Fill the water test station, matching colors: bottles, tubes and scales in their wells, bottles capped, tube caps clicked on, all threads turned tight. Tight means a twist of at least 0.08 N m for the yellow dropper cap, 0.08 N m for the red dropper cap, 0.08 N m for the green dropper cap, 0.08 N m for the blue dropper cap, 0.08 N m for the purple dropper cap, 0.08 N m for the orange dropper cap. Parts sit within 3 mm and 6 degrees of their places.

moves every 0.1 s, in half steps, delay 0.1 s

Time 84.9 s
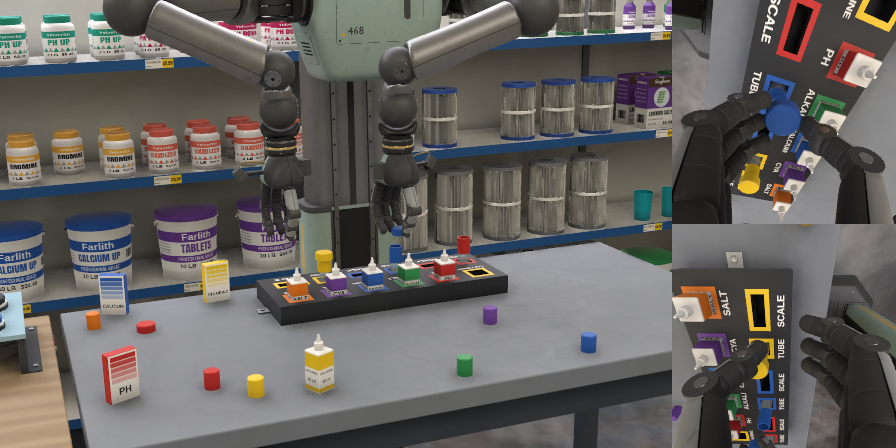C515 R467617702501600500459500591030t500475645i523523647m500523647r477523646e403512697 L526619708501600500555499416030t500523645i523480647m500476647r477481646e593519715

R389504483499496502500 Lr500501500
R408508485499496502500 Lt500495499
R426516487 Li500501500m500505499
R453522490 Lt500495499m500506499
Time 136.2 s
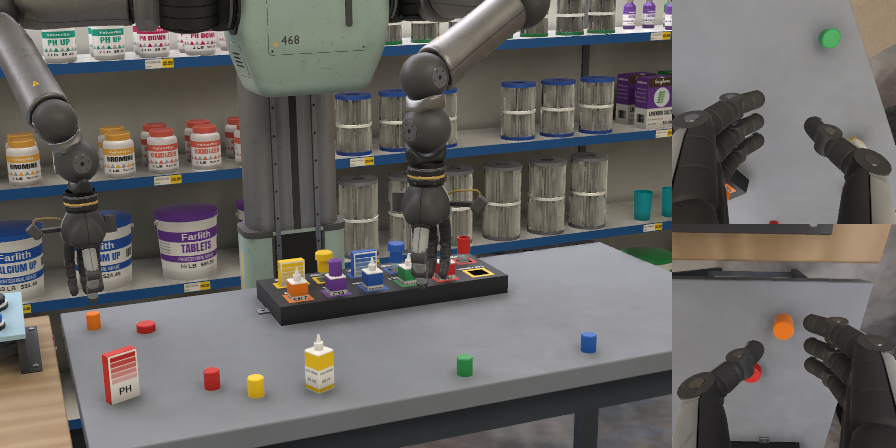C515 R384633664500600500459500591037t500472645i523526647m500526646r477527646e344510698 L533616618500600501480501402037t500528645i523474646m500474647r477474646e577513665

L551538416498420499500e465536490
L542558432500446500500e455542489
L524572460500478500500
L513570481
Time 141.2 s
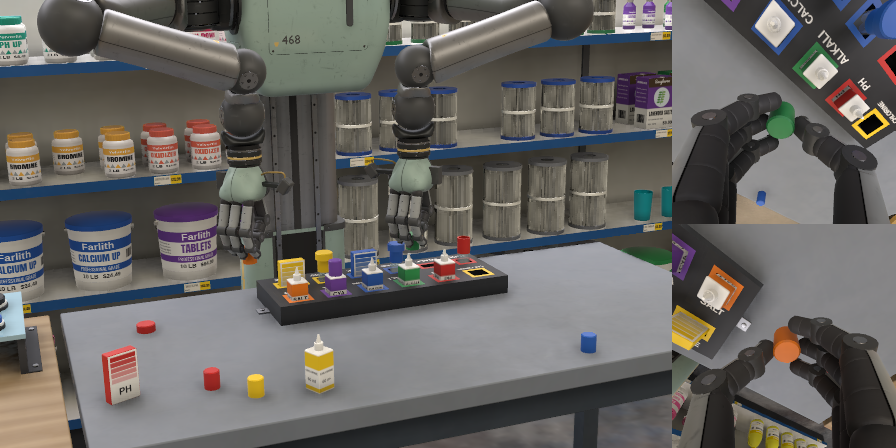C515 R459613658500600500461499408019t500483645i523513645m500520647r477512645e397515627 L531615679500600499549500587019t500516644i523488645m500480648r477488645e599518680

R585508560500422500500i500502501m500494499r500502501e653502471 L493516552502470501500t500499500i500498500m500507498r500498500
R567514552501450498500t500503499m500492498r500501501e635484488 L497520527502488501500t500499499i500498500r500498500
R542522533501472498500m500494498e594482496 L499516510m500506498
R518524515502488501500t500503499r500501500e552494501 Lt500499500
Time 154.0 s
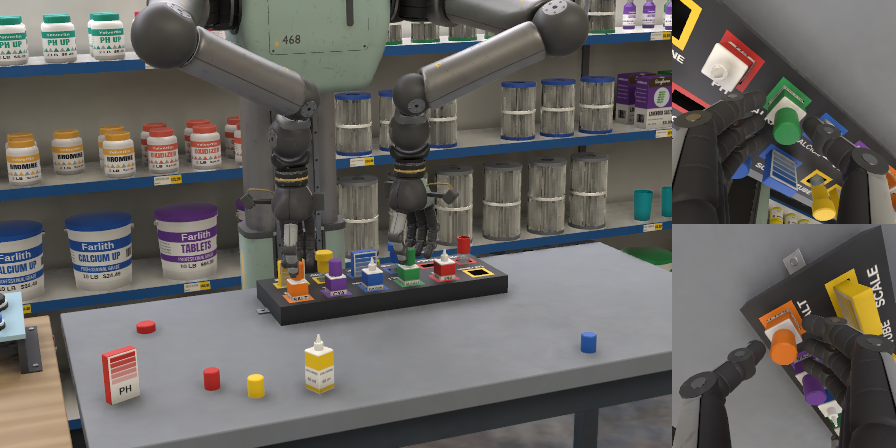C515 R476626672500600500499500600035t500473645i523525646m500526646r477525646e433521621 L531627690500600500452500412035t500527645i523475646m500474647r477475646e597525679

R503504499499384502500 L503502499499384502500
R503502499499382502500e525482500 L503502499502382501500
R503502497499384502500 L501504498502384501500
R501504498499382502500 L501504498500382500500e498512499
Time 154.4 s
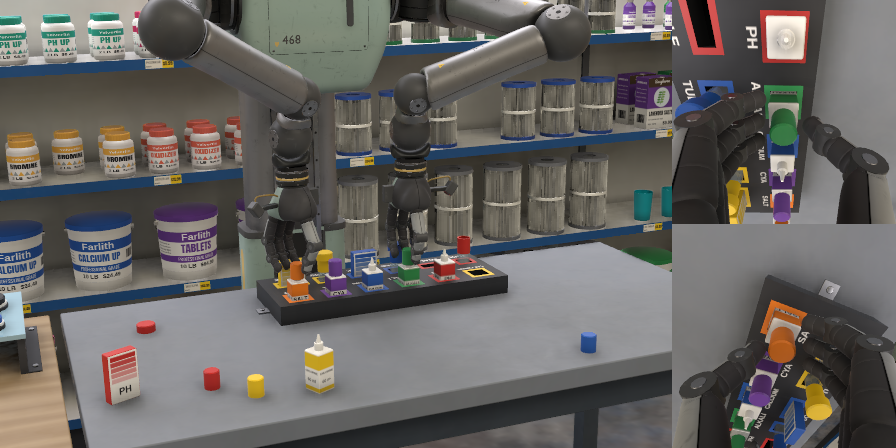C515 R476626672500600500415500553035t500473645i523525646m500526646r477525647e437516620 L531627690500600500548500412035t500527645i523475646m500474647r477475646e599529682

R503504499500384500500e508500501 L503504497500386500500
R501502498500384500500e497508501 L503504499500386500500e494500494
R501502498500384500500 L503504499500384500500
R501504496498382499500 L501502496499382502500e497500497
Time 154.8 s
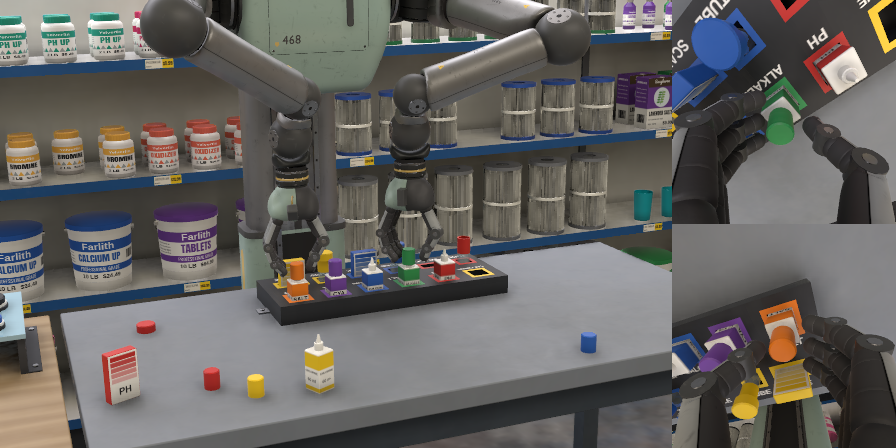C515 R476626672500600500405500468035t500473645i523525646m500526646r477525647e437516620 L531627690501600500598499481035t500527645i523475646m500474647r477475646e599530682

R503504497497384501500e508500501 L503504499501384503500e492484487
R503502499499382502500t500503500i500498500m500498500r500497500e502510501 L503504499502384501500t500497500i500502500m500502500r500502500
R501504498499384502500t500506500i500495500m500494500r500493500 L501502496500384500500t500494500i500505500m500506500r500506500
R501504498500388500500t500507500i500491500m500491500r500494500 L501502498500386500500t500490500i500509500m500509500r500509500
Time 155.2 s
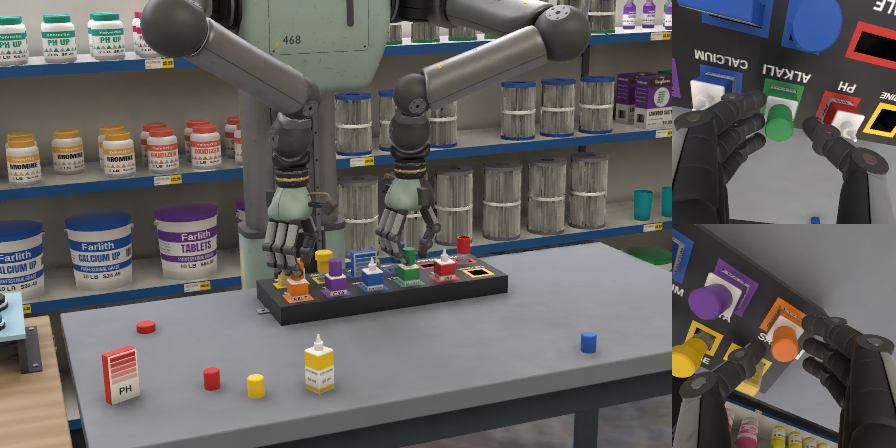C515 R476626672500600500465500406031t500475645i523523646m500524646r477523647e437516620 L530627690500600500577500564032t500525645i523477646m500476647r477477647e599529681

R503502497500402500500i500496500m500490500r500494500 L503504499499402502500t500495500i500505500m500505500r500505500e499508502
R501502498500426500500t500505500i500496500m500495500r500494500 L503504499499428502500t500495500i500505500m500505500r500505500
R501502498500464500500t500502500i500500501m500499500r500498500 L503502497500464500500i500501500m500501500r500501500
R501504496500490500500t500511496i500495499m500495498r500495498 L503504497502488501500t500488496i500505499m500507498r500505499
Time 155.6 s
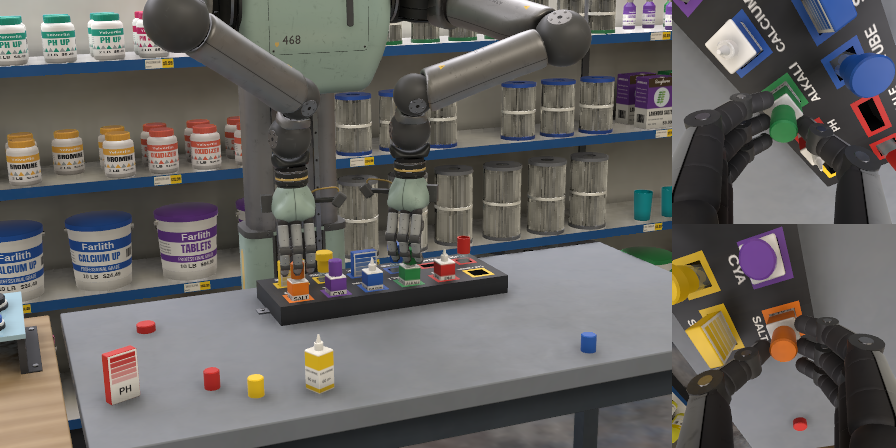C515 R476626672500600500517500402021t500480645i523518646m500518647r477517647e438514620 L531627690500600499534500594022t500520645i523482646m500480647r477483647e599530682

Rt500520491i500490497m500489496r500491496 Lt500479490i500509496m500512495r500509496
Rt500525488i500487495m500486495r500488495 Lt500475487i500512495m500515494r500512495
R503502499t500521490m500484494r500491496 Lt500480490i500508497m500517494
Rt500518492i500493498m500478493r500493498 Lt500483492i500506499m500522493
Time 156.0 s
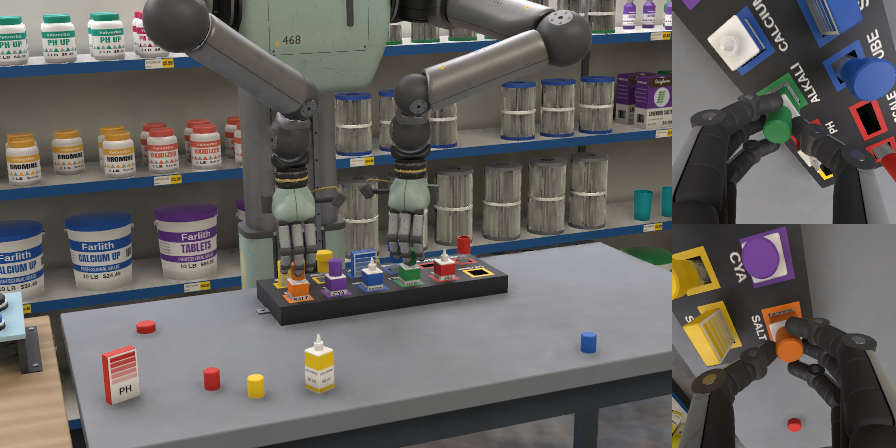C515 R476626672501600500518500402017t500487643i523508643m500522647r477508643e438514620 L531627690500600500532500595018t500513643i523492643m500477647r477492643e600530683

Rt500514494i500498500r500498500 Lt500485493i500502500r500502500
R503502499502522501500t500512495i500500501m500482495r500500501 L503502497500524500500t500486494
R503502499502554501500t500510496i500502501m500483495r500502501e509502503 L503502499500554500500t500487494m500522493r500500501
R502504501502584501500t500507498i500504502m500485496r500503502 L503504499501584498500t500488495i500499501m500520494r500499501
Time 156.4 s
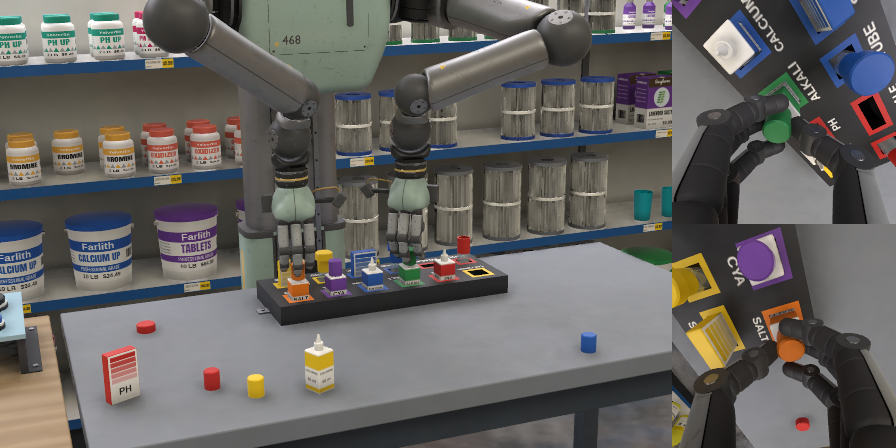C515 R476626672500600500499500400017t500487643i523505643m500523648r477505643e438515620 L531627690500600500550501587018t500513643i523495642m500477647r477495642e600530683

R503504499500604500500t500504499i500505502m500486496r500505502 L504504499501606498500t500489496i500498501m500517495
R503504499500614500500t500502499i500505502m500488497r500505502 L504504499500614500500t500491497i500497501m500516495r500498501e493484489
R503504497503618499500t500501499i500504501m500489497r500505501 L504504499500616500500t500493497i500497501m500515496r500497501
R504504495503616499500t500501499i500504501m500491497r500504501 L503504497501616498500t500494498i500497501m500514496
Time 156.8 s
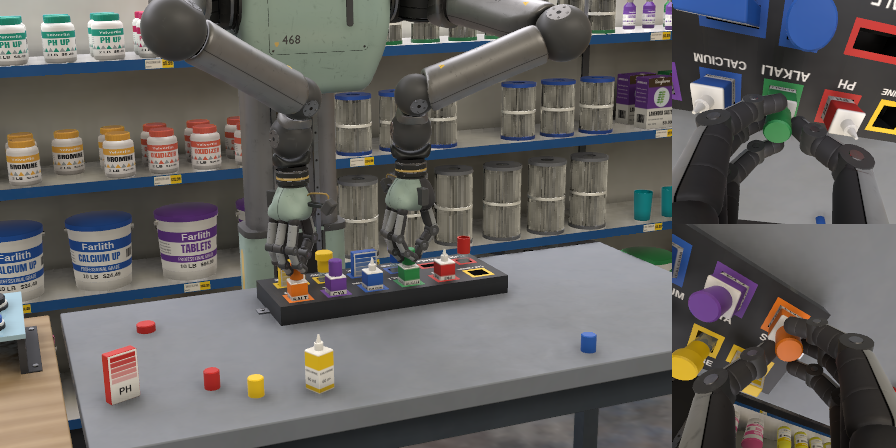C515 R476626672500600500425500433019t500484645i523510645m500521648r477510645e436519620 L531627690500600499598501521019t500514644i523492644m500477647r477493643e599527681

R501504496502616501500m500489497e499512502 L501504496501616498500t500496498i500497501m500513496r500497501
R501504496500618500500t500506498i500501500m500489496r500500501 L501504496501616498500r500497501
R501504496500618500500t500511496i500497499m500487496r500497499 L503504497500618500500t500496498i500498501m500514496e484480484
R501504496502618501500t500514494i500495498m500486495r500495498 L501504496500618500500t500494498m500515496r500499501
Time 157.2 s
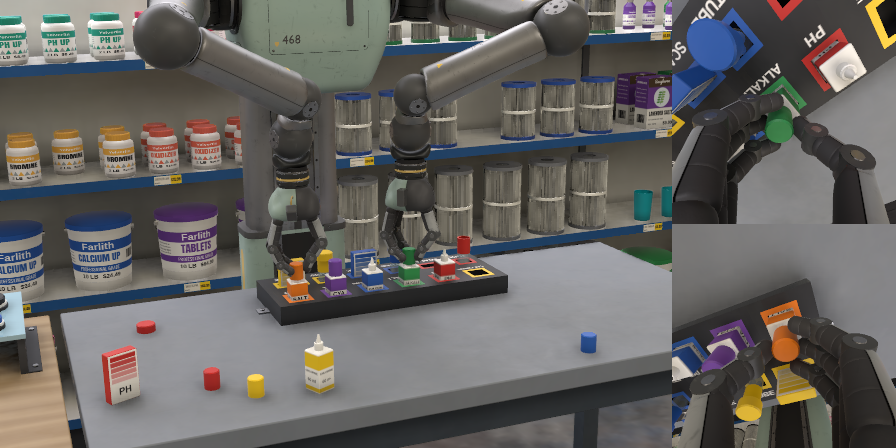C515 R476626672500600500400500505019t500483645i523513645m500519647r477512646e434521621 L531627690500600500585500447019t500515644i523490644m500479647r477491644e598525680

R499504496502616501500t500514495 L501504498501616498500t500491497i500501500m500516496r500501500
R501504496500618500500t500512495i500498499r500498499e497514501 L501504498501616498500t500489496i500502499m500515495
R501504496500616500500t500510496 L501504498500616500500
R501504498500616500500t500509497i500501501r500501501 L503504499500616500500t500491497i500501500m500512496
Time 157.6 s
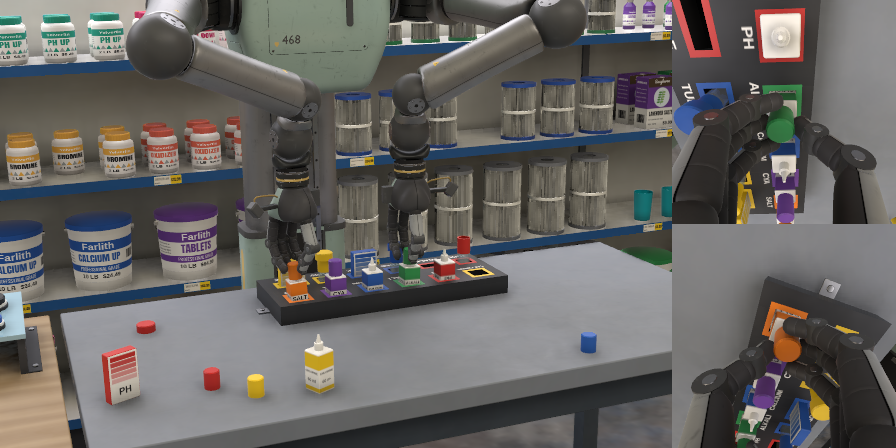C515 R476626671500600500441500581018t500485644i523508644m500520647r477508644e431524621 L531627689500600500512500401019t500516645i523490644m500480647r477491645e596521677

R499504497501618498500e495512503 L501504498500618500500t500492497i500499500e484484484
R499504497501618498500t500508497 L501504498500618500500t500493498i500499501r500499501
R501504498502614501500m500488496 L503504499500614500500i500498501e496504499
R501504498502616501500t500507497i500501500r500501500e515490499 L502504501500616500500t500494498
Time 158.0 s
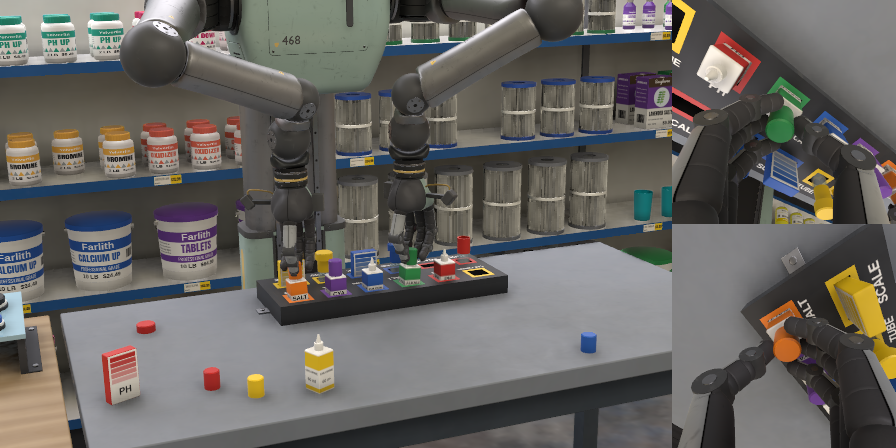C515 R475626671500600500526500597018t500484644i523509645m500520647r477509645e428527622 L530627689500600500430500428019t500516645i523490645m500480647r477491645e594518675

R501504498500616500500t500506498m500489497 L502504501500616500500t500494498m500511497r500499500
R501504498500618500500e504504501 L503504499498618499500t500495498i500499500m500510497r500499500e491500490
R500504500503616499500t500505498m500488496 L504504499498616499500t500496499m500509497e501514504
R503504499503618499500t500502499m500494498e501506503 L504506499500618500500t500498500m500504499
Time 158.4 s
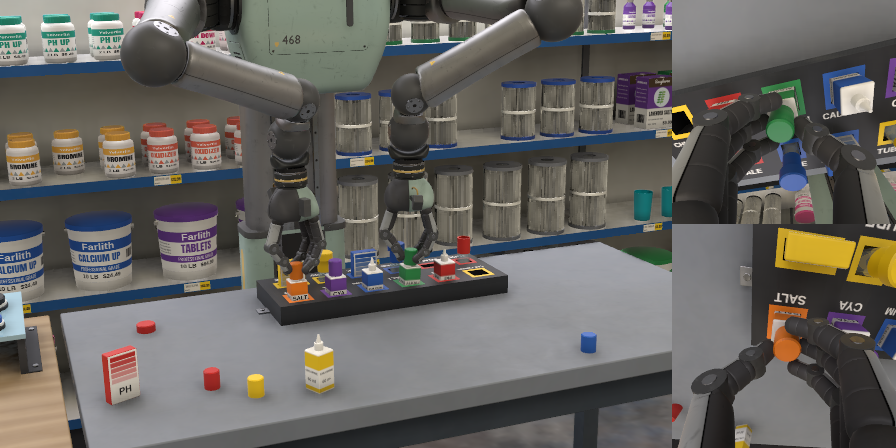C515 R475626672500600500591500542018t500484645i523510645m500520647r477509645e428527622 L530627690500600500400500508019t500516645i523489645m500480647r477489645e593518675

R503504499500618500500t500500499m500501500e518490498 L504504499501618498500t500499500m500500499r500501500
R503504499500604500500t500500499e520490498 L503504497501604498500t500501500m500499500r500499500e487492487
R502504501502586501500t500499500i500501500m500501500r500501500 L503506499500584500500i500499500m500499500
R503504499502532501500i500502500m500501500r500502500 L503504499500532500500t500501499m500499500r500498500
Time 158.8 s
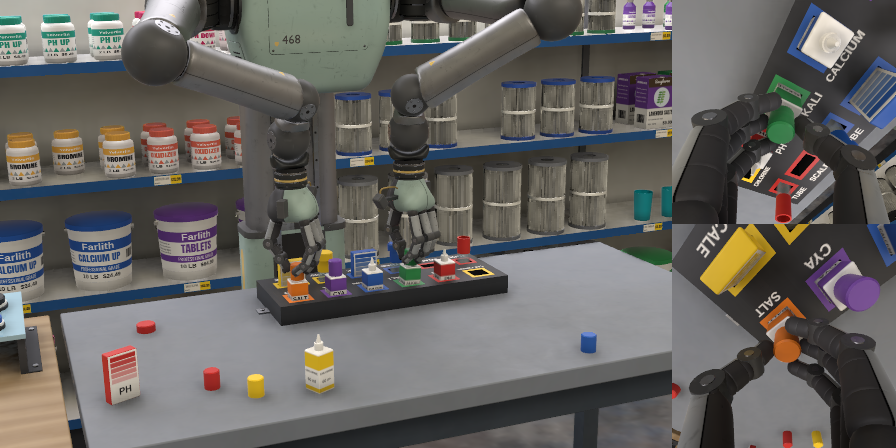C515 R475626672500600500592500461021t500483644i523510645m500522647r477509645e429527622 L530627690500600500438500578022t500518645i523489645m500479647r477489645e593518675

R503504497500468500500t500498500i500503500m500501500r500503500 L503502497500468500500t500502499i500497500m500498500r500497500
R503502497498420499500t500494500i500508500m500505499r500508500e516488497 L503504497500420500500t500506499i500493500m500494499r500493500
R503502497500396500500t500491500i500512501m500507499r500513501 L503504497499396502500t500509500i500488501m500492500r500488501
R503502497499384502500i500511502m500505500r500512502 L503502497499386502500m500495499r500489501
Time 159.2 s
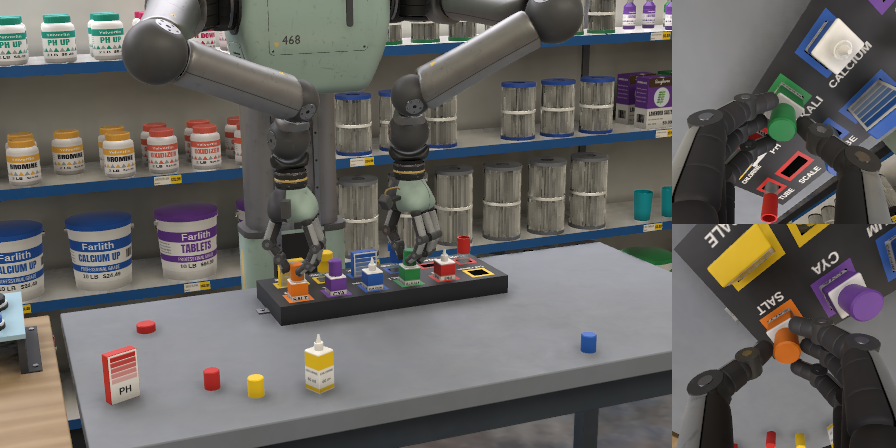C515 R475626672501600500600499491027t500480644i523515645m500524647r477514645e429526622 L530627690501600500417501556028t500521645i523485645m500475647r477485645e594519675

R503504499499384502500i500508502m500502500 L503502497502384501500i500492501m500499500r500492501e504514506
R503504499499384502500m500499500r500505501 L503504499502382501500m500502500
R501504496500382500500m500497499 L503504497500382500500m500503500e499512502
R501502496500382500500m500498500 L503504499500384500500
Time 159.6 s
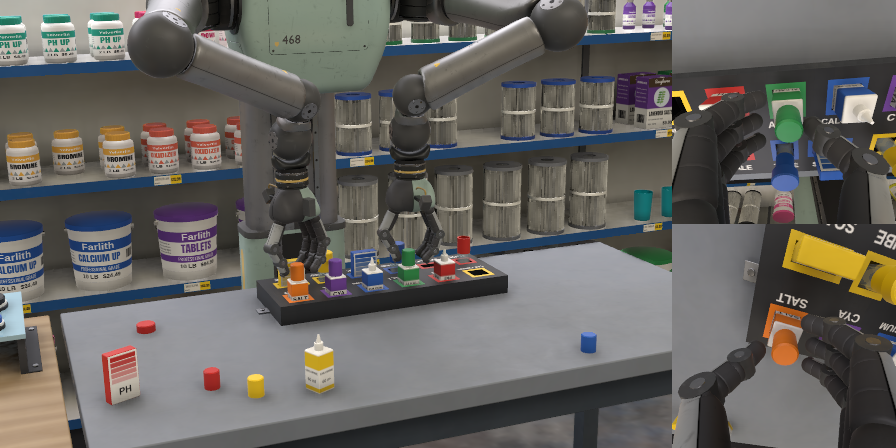C515 R476627672500600500561500579036t500473645i523524647m500527647r477525646e431523621 L531627690500600500408500461036t500527645i523475646m500473647r477475646e596523678

R501502498498384499500i500501500 L501504498500384500500r500499500
R503504499497384501500 L503504497500384500500
R503504499499384502500 L503504497500384500500e501512503
R503502499499384502500 L503504499500384500500
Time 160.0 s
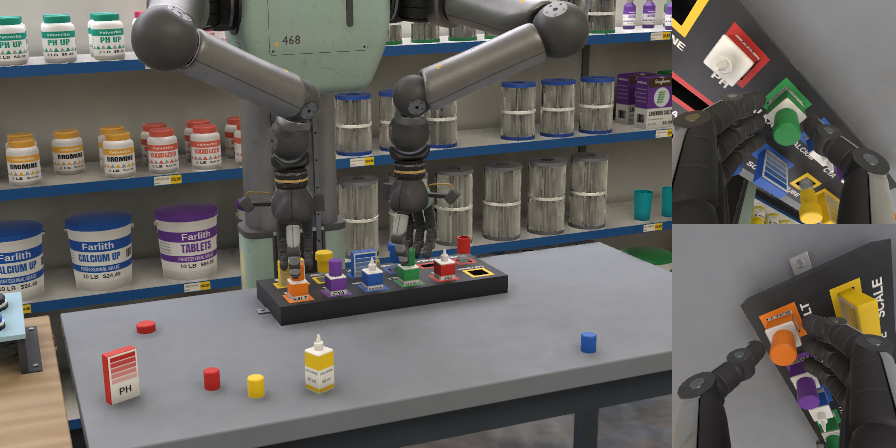C515 R476626672500600500478500597035t500473645i523525647m500526647r477525646e434521621 L531627690500600500472500404036t500527645i523475646m500474647r477475646e598527680

R501502498500382500500 L501504498499384502500
R501504498500382500500e522480499 L503504499499382502500e498512506
R503504497498384499500 L503502499502384501500
R503502497497382501500 L501502496502384501500
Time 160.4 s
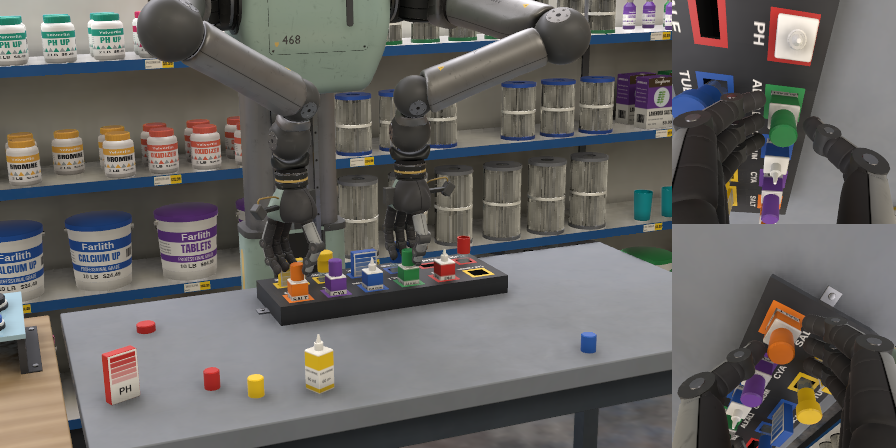C515 R476627672500600500410500544035t500473645i523525647m500526647r477526646e437517620 L531627690500600500556500417036t500527645i523475646m500474647r477475646e599529682

R501502498499382502500e515494501 L501504496500382500500e493494489
R501504498499384502500 L503504499500382500500e490486486
R501504498500384500500e497510501 L503502499500384500500
R503502499500384500500 L503504499499384502500
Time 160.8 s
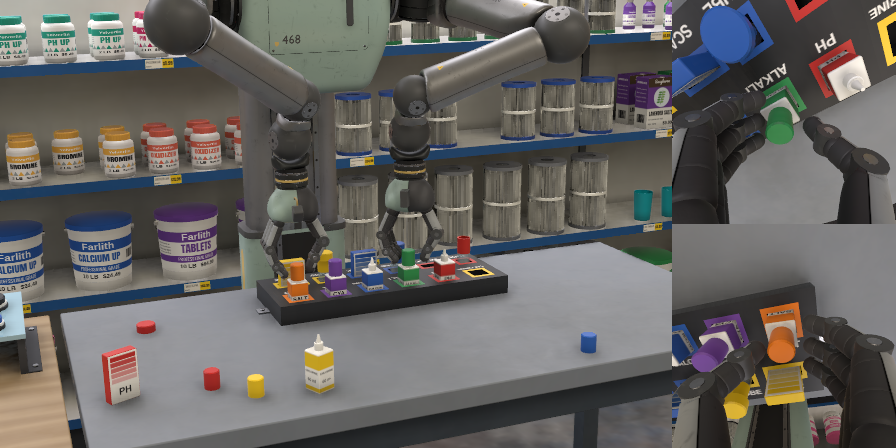C515 R475626672500600499405500468035t500473645i523525647m500526647r477526646e438515620 L531627690500600500598500481036t500527645i523475646m500474647r477475646e598528681

R503502499500382500500i500499500m500499500 L503504499501382503500t500499500m500501500e502512507
R503502497497382501500t500503500i500496500m500495500r500496500e515494501 L503504499502384501500t500496500i500503500m500504500r500504500e492488487
R501504498499384502500t500507500i500492500m500492500r500493500e499514502 L503504497500386500500t500492500i500507500m500508500r500507500e488486485
R501504496500396500500t500510500i500489500m500489500r500490500 L501502496500396500500t500490500i500510500m500511500r500510500
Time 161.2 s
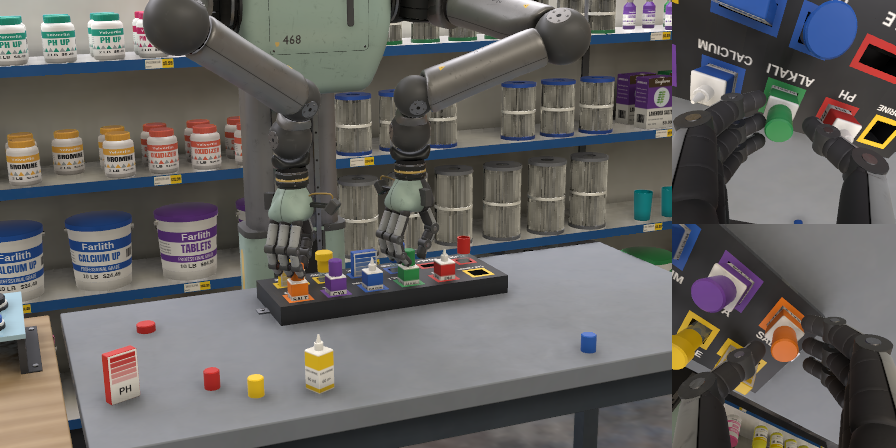C515 R476626672500600500465500406032t500474645i523524647m500524647r477524646e438516620 L531627690500600500577500564032t500526645i523476646m500476647r477476646e599529682

R501504496500414500500t500511500i500493500m500493500r500489500 L501502498500412500500t500489500i500511500m500511500r500511500
R503502499500468500500t500504500i500494500m500494500r500495500 L504504499500468500500t500495498i500502499m500503499r500503499
R502502501500532500500t500498500i500496500m500499499r500495500 L506504500500532500500t500487494i500504498m500508496r500505497
R502504501500580500500t500506498i500496499m500493498r500498499 L504506499500578500500t500479489i500507496m500514494r500507496e495488490
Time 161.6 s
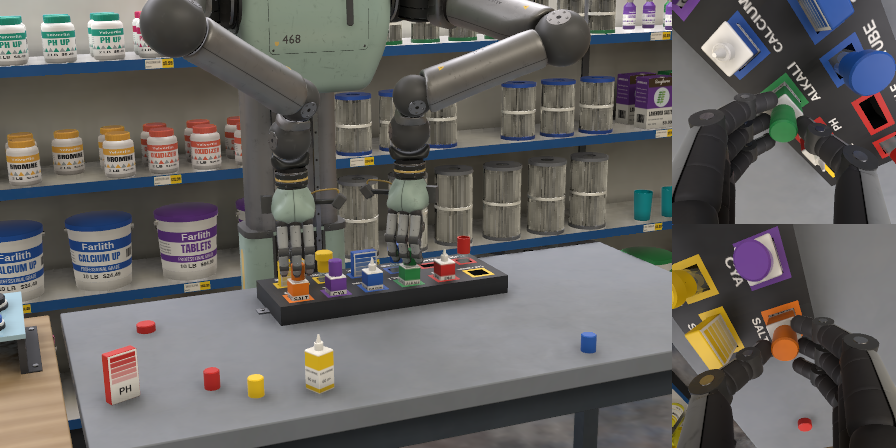C515 R476626672500600500506500400020t500481645i523515647m500519648r477514647e437516620 L531627690500600500545500589021t500519645i523485646m500481648r477485646e599530682

R503504499502604501500t500517493i500492497m500488496r500494497 L503506499500604500500t500478489i500509497m500516494r500509497
R503504497502614501500t500526487i500489494m500485494r500490495 L503502497500614500500i500508497m500520493r500508497
R503504497500616500500i500490495m500483494 L503502497501616498500t500483493m500523492e490486486
R505502497500616500500t500521490i500493497m500479492r500492497 L503504497501616498500i500503499m500525491r500503499
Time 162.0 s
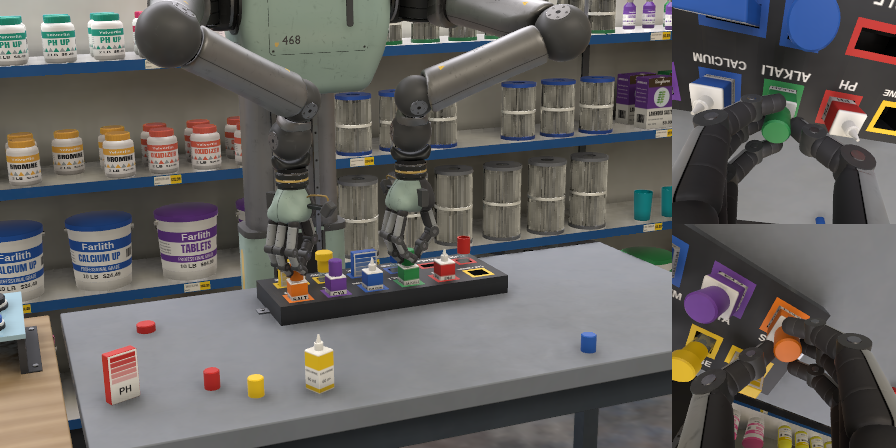C515 R476627672500600500433500426017t500487643i523506643m500521648r477507643e435520621 L531627690500600499595501532017t500512642i523493642m500477647r477494642e599527681

R501504496503616499500t500517492m500475491r500496499 L503504497501616498500i500502500m500526491r500502500e492498493
R499504496503616499500m500474490 L503504497501616498500i500502500
R499504497500618500500t500518491m500473490e501514503 L501504496501618498500t500483492m500527490r500502500
R499504497500616500500t500519491r500499500e508504501 L501504496501616498500
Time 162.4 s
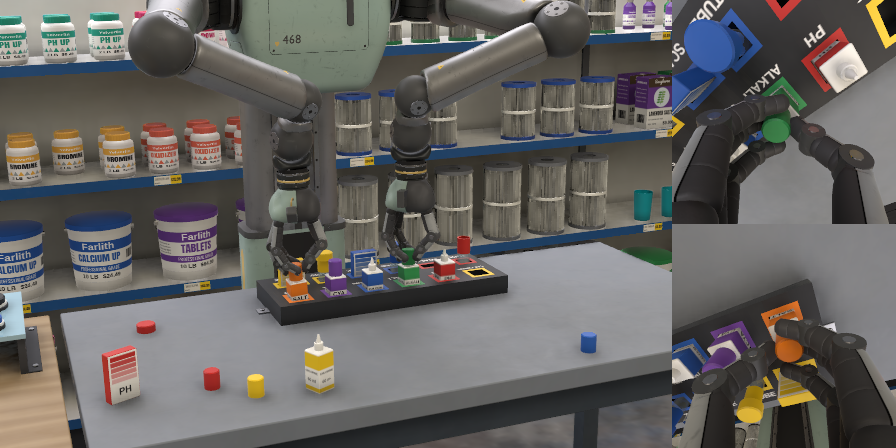C515 R476627672500600500400500505017t500487643i523501641m500521648r477502642e432524621 L531627690500600500585500447017t500512643i523495642m500477648r477496642e598526680

R499502497502616501500i500499500m500475491e503500499 L501504498500616500500
R497502495502618501500 L501504498500618500500
R497504495500618500500 L502504501501618498500e483484482
R497504497501616498500 L502504501501616498500
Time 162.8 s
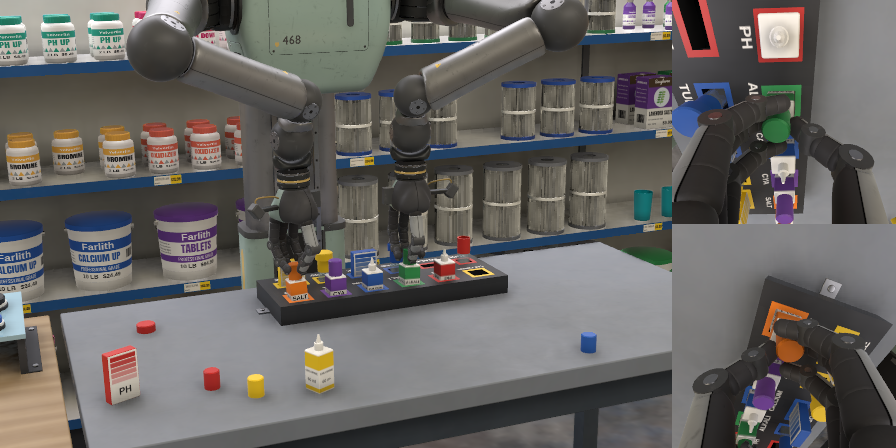C515 R476627671500600500441500581017t500487643i523501641m500522648r477501641e431525621 L530627689500600500512500401017t500512643i523496642m500477648r477497642e596523678

R499504497501616498500t500517492e495510503 L502506501500616500500
R500504500500618500500t500516493r500501501 L504506499500618500500
R500504500502616501500i500501501 L506504500498616499500
R500504500502616501500t500516493e504504501 L506504500498616499500
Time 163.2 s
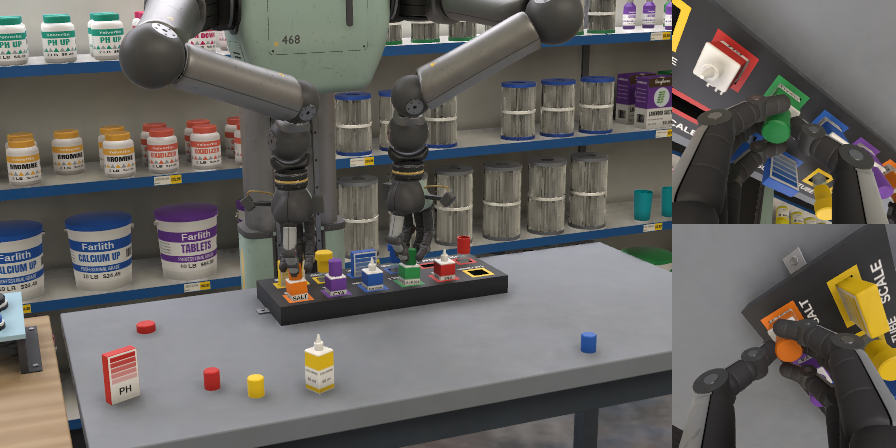C515 R475627671500600500526500597017t500486644i523500641m500521648r477502642e428528622 L529627690500600500430500428017t500512643i523496642m500478648r477497642e594520675

R501504503500616500500t500515494i500502501m500477492r500501501 L507506498499616497500e499508497
R503504503500618500500t500514494m500479493r500502501e518492497 L509506499501618498500e505518504
R501504504502616501500t500513495m500479493e518488496 L508504501500616500500e497502501
R501504504502618501500t500511495i500505502m500482494r500503501 L509506505500618500500t500482491i500501500m500527489r500501500
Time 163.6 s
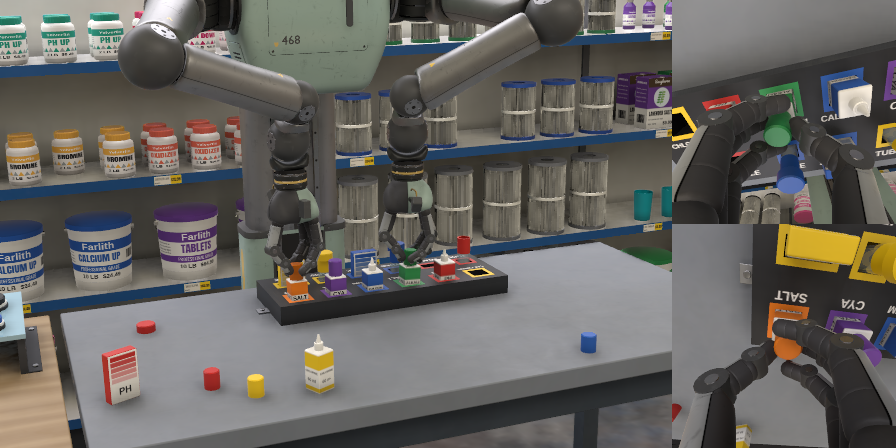C515 R475627671500600500595500532017t500487644i523500641m500522648r477503643e428527622 L529628689500600500402500518016t500513643i523496642m500479647r477499641e593520675

R503504505502620501500t500509496m500482494e503512503 L511506506501620498500e501506498
R504504501500606500500t500507497i500504502m500483494r500503501 L510504501501608498500r500497501e505512504
R503504497500588500500t500509496i500502501m500480493 L509504499500588500500t500481491m500526490r500499500e500502500
R502504494500556500500t500510496i500500501m500478492r500498499 L513506500500556500500
